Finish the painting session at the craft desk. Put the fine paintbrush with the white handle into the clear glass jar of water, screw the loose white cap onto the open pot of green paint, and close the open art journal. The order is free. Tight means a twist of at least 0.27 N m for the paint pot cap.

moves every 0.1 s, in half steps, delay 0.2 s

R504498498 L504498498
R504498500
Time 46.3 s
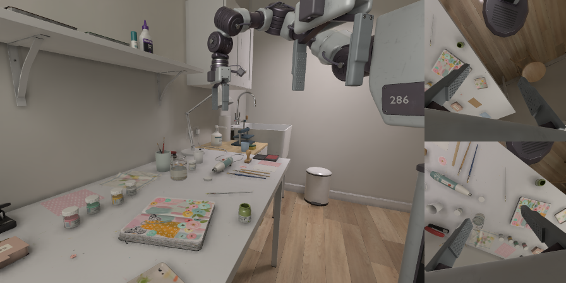C511 R508505452500600500531500405104e565418470 L548493342500600500531500405104e596391305

R504498504
R504498510500500502500
R506498518498502502500 L502500500
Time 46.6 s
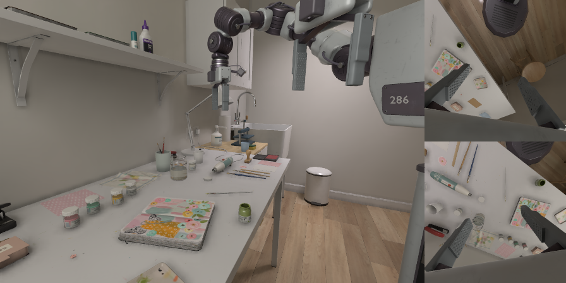C511 R508505453500600500531500405104e565418470 L548493342500600500531500405104e596391305

R510498528498502504500
R512498536498502504500
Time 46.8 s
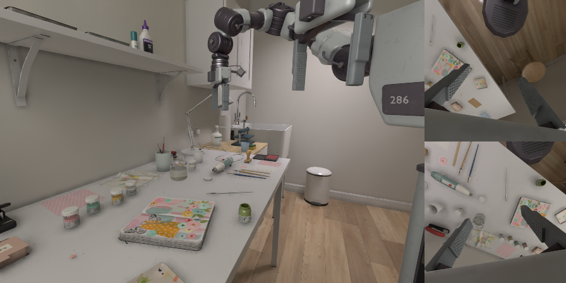C511 R508505455499600499531499405104e566419471 L548493342500600500531500405104e596391305

R514500544496502504500e526510522
R516504548496502504500e528514526
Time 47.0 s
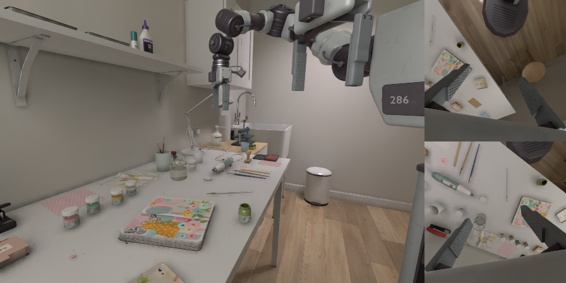C511 R509505458498600498530499405104e568420473 L548493342500600500531500405104e596391305

R520510554494502506500e532520530
R522516556494502506500
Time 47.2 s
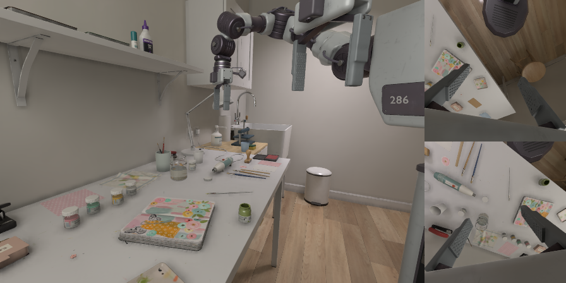C511 R510506463497600496530497405104e571421476 L548493342500600500531500405104e596391305

R526522556494502506500
R528528554492500504500
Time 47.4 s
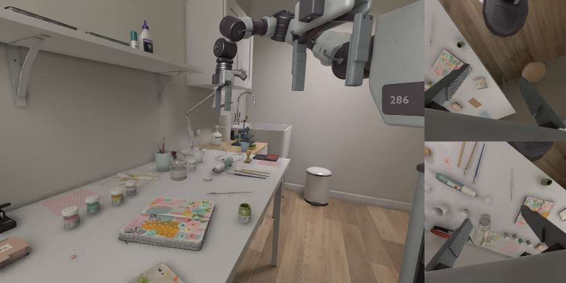C511 R512507467495600494529496405104e575424479 L548493342500600500531500405104e596391305

R530536550492498504500
R532546544490496502500e530556538
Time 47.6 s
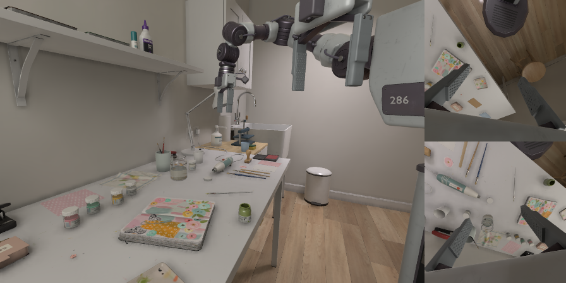C511 R514510473493599492529494405104e579427483 L548493342500600500531500405104e596391305

R530554536490492504500e526562536
R530562526488490502500e520568534
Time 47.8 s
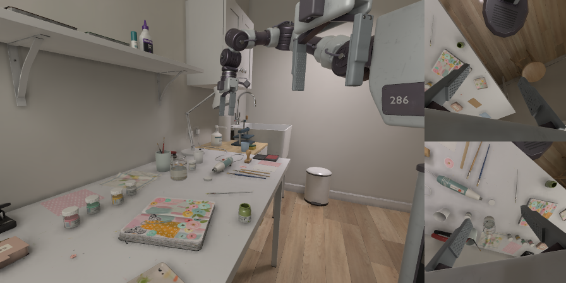C511 R517516478492599487531490405104e582432487 L548493342500600500531500405104e596391305

R524568516488486502500e514568528
R522572504488484502500e504574524
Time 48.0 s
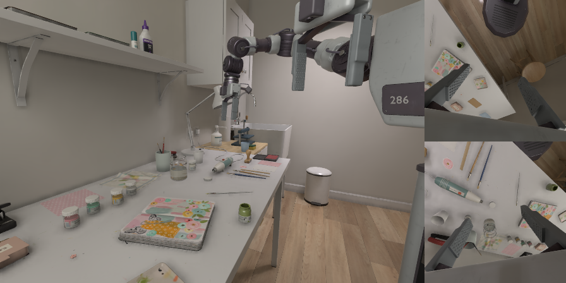C511 R520522481492598483535487407104e585438490 L548493342500600500531500405104e596391305

R516576492488480502500e498576520
R510576482488476502500e486580514
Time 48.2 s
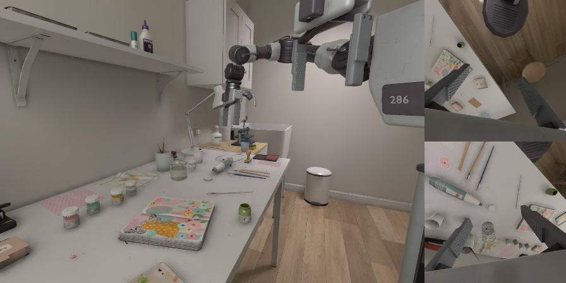C511 R521527481492598479539484409104e586445493 L548493342500600500531500405104e596391305

R504574472488472502500e478576508
R496572464490468502500e470572504
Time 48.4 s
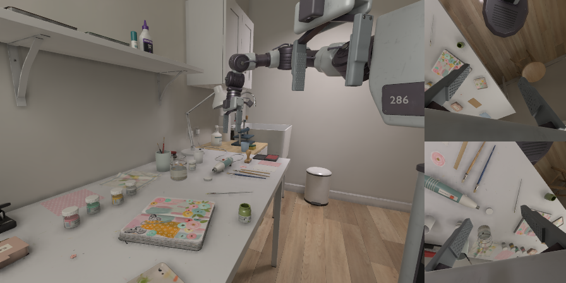C511 R522535480493596475545480413104e586452494 L548493342500600500531500405104e596391305

R490564458492466504500e462562496
R484558456496462506500e454556490
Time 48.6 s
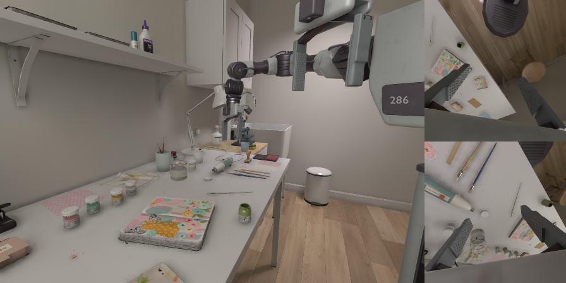C511 R522542477496595470554477419104e583459495 L548493342500600500531500405104e596391305

R482550456498462506500e450548486
R476540458500460506500e448540482
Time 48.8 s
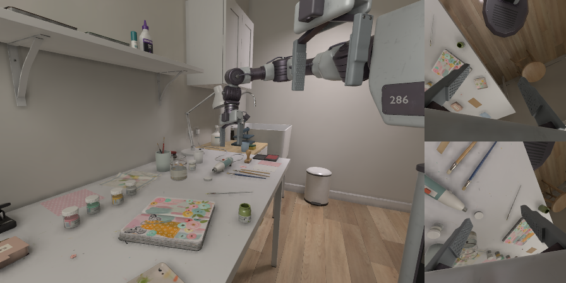C511 R520548473498595468564477427104e580464494 L548493342500600500531500405104e596391305

R474530462502460506500e446530480
R470524468506460508500e444522478
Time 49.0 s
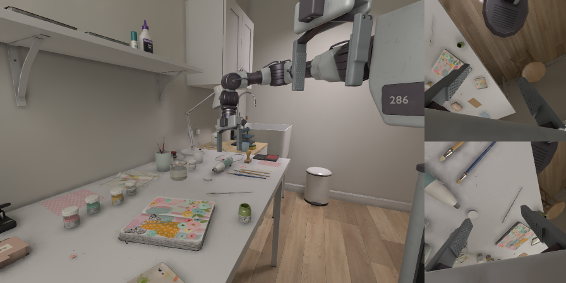C511 R517552469500595467573478436104e575468493 L548493342500600500531500405104e596391305

R468514476508460508500e446510476 Le492498504
R468506484510460508500e448502476
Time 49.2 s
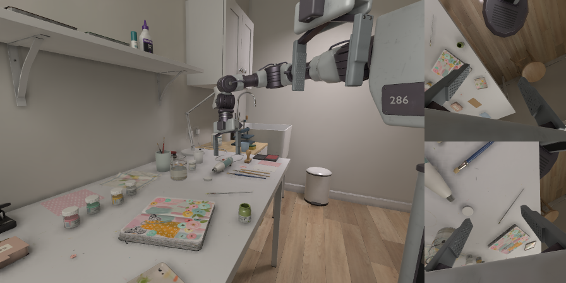C511 R515555466503595469582480446104e570470491 L548493342500600500531500405104e596391305

R466496492512462508500e452492476
R466490500514464508500e454486476 L504498498
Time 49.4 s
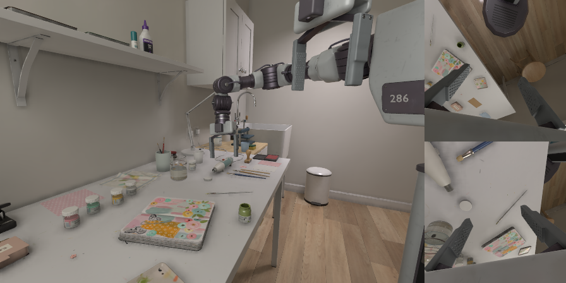C511 R511556464504596472589484457104e566470488 L548493342500600500531500405104e595390305

R466484506516468508500e460480476
R468480512516470508500e464478476
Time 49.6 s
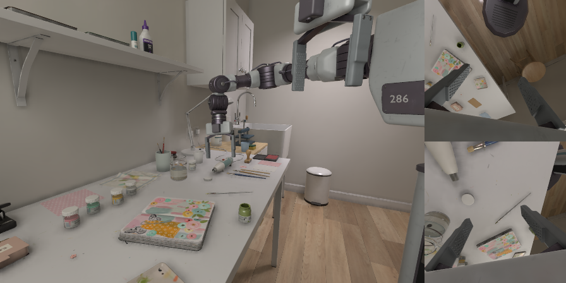C511 R508556464505597476594488467104e562469486 L548493342500600500531500405104e596391305

R468474516516472508500e468472476
R472472518516474506500e472472482
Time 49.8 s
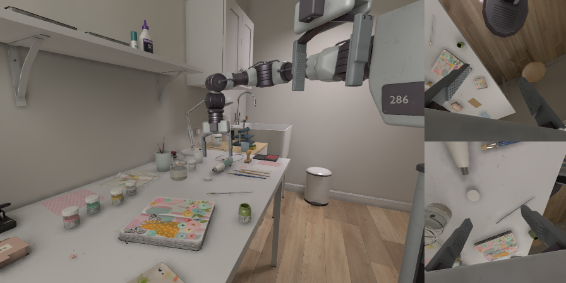C511 R504554465504598482597492476104e558467484 L548493342500600500531500405104e596391305

R474470520516478506500e474472480
R478470520514480506500e478476482
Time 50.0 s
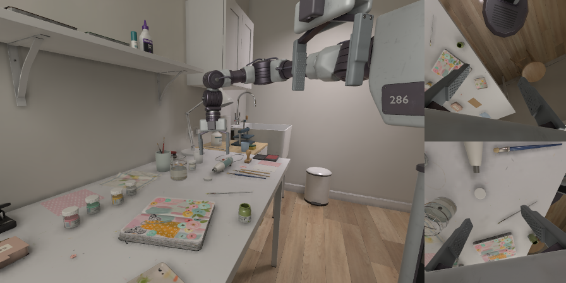C511 R501551467503599487599495485104e556464483 L548493342500600500531500405104e596391305

R482472520512484504500e482474484
R486474520512486504500e484480486
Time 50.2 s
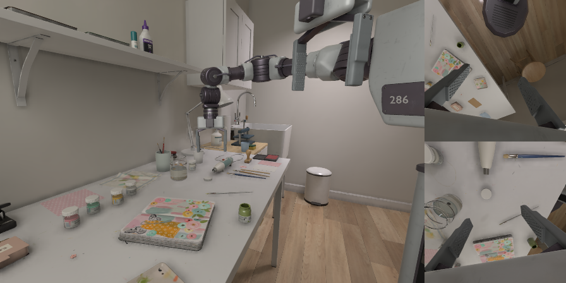C511 R499549469502600492600497491104e554462481 L548493342500600500531500405104e596391305

R488476516510490504500e488478488
R492480512508492502500
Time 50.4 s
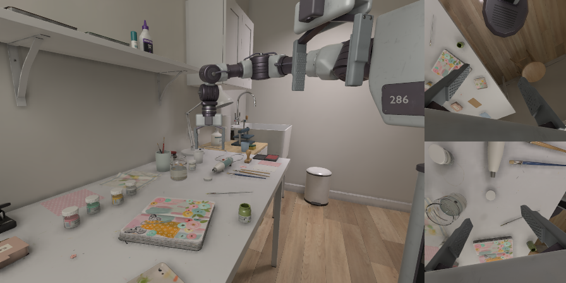C511 R497546472501600497600499497104e553460480 L548493342500600500531500405104e596391305

R496486508
R500490504504498500500
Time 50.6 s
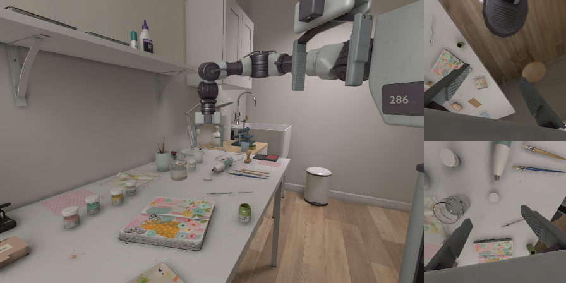C511 R496544473500600499600500500104e553458480 L548493342500600500531500405104e596391305

R502496502
hold
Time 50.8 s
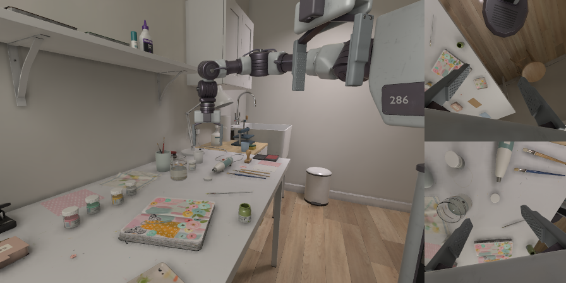C511 R496544473501600500600499500104e552457479 L548493342500600500531500405104e596391305

hold
hold
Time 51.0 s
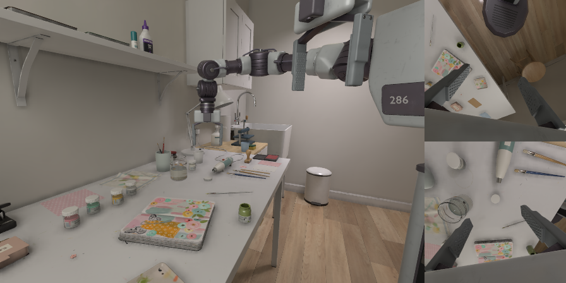C511 R495544473501600500600499500104e552457479 L548493342500600500531500405104e596391305

hold
R506496496
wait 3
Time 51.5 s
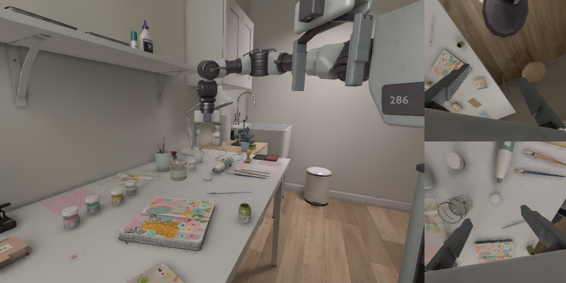C511 R496544473501600500600499500104e553457479 L548493342500600500531500405104e596391305

R504520498500498502460
R502546498500498502460
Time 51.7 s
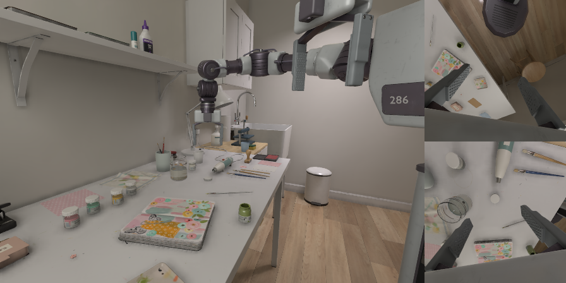C511 R496544473501600500600499500104e553457479 L548493342500600500531500405104e596391305

R504574500500500500460
R502584500500500500460
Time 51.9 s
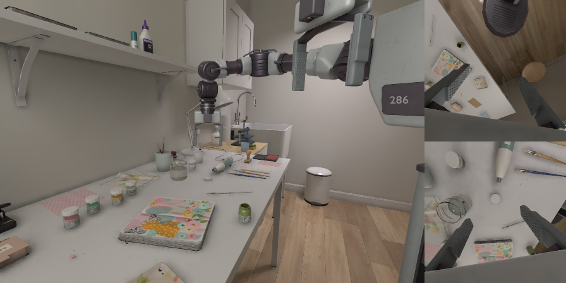C511 R496548473500600500600500501094e553459480 L548493342500600500531500405104e596391305

R504592500500500500465
R502590500e484548490 Le496502506
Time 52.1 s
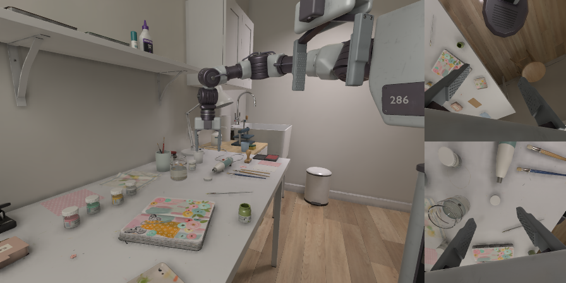C511 R496558473501600500600499501072e551462479 L548493342500600500531500405104e596391305

R502588500498500502500e482548488
R504584500
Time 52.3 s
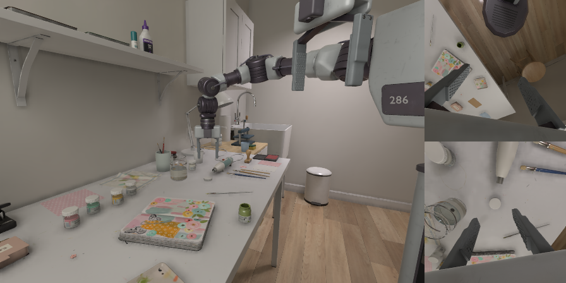C511 R496565473501600500600499501058e550466478 L548493342500600500531500405104e596391305

R504570498
R502550498
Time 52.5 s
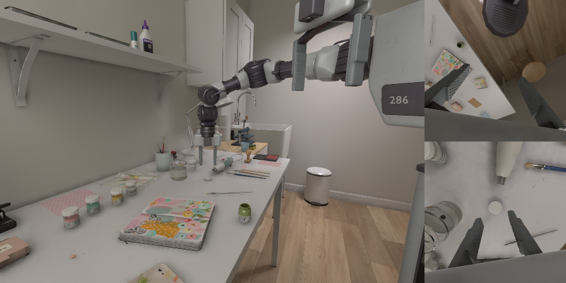C511 R496573473500600499600500501050e548470477 L548493342500600500531500405104e596391305

R500524498
R502508498
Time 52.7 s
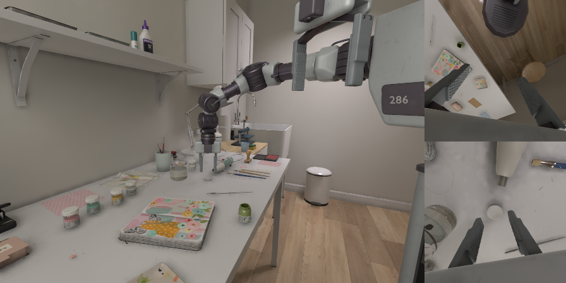C511 R496580473500600499600500501050e547472475 L548493342500600500531500405104e596391305

hold
hold
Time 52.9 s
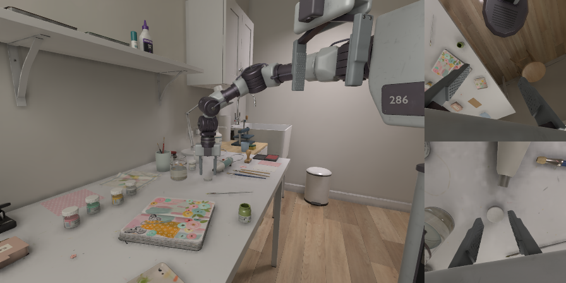C511 R496581473500600499600500501050e546473475 L548493342500600500531500405104e596391305

hold
R502500498
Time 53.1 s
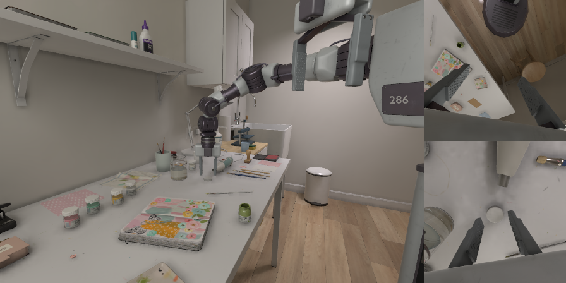C511 R496580473500600499600500501050e547473475 L548493342500600500531500405104e596391305

R502504498
R502508498502500500500
R502510498
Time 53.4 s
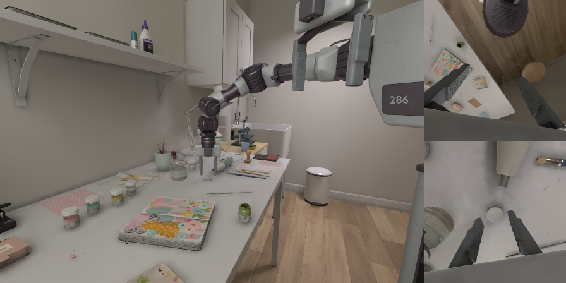C511 R496581473500600499600500501050e546473475 L548493342500600500531500405104e596391305

R502510498
R502510500
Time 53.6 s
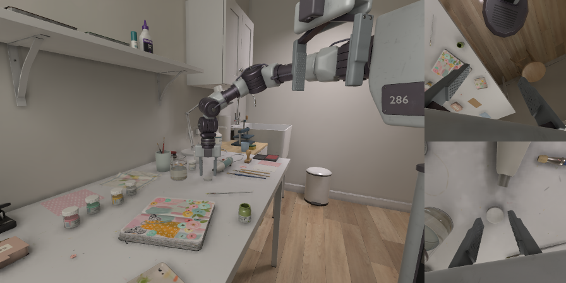C511 R496582473500600500600500501050e546474474 L548493342500600500531500405104e596391305

R502510500
R502510500
